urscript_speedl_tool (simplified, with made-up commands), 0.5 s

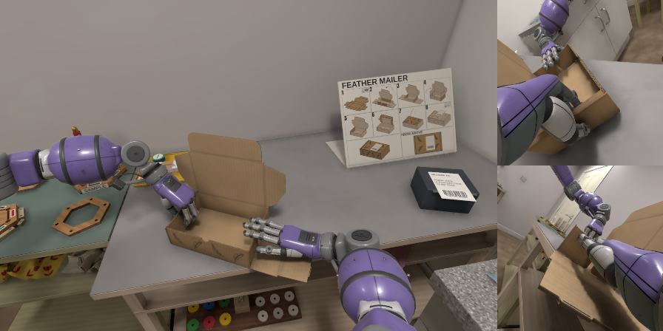R 21 576 414, -55 80 24, -74 -60 29, 29, tips 56 104 74, 26 144 96, 4 153 102, -18 144 98. L -221 525 504, -1 100 4, -92 -2 39, 6, tips 16 -35 123, 23 -56 123, 5 -55 123, -10 -44 56. Base. Camera 558, -4 57 82, 100 7 0

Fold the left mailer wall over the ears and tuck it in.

right: speedl(in_tool([0.000, 0.000, 0.000, 0.00, 0.00, 0.00]), a=5)
right: rq_move(186)
right: set_thumb([0.000, 0.000, 0.000])
right: set_index([-0.001, -0.003, 0.004])
right: set_middle([0.000, 0.000, 0.000])
right: set_ring([0.000, 0.000, 0.000])
left: speedl(in_tool([0.001, -0.009, -0.027, 0.11, 0.01, 0.00]), a=5)
left: rq_move(255)
left: set_thumb([0.000, 0.000, 0.000])
left: set_index([0.000, 0.000, 0.000])
left: set_middle([0.000, 0.000, 0.000])
left: set_ring([0.000, 0.000, 0.000])
set_base([0.000, 0.001, 0.002])
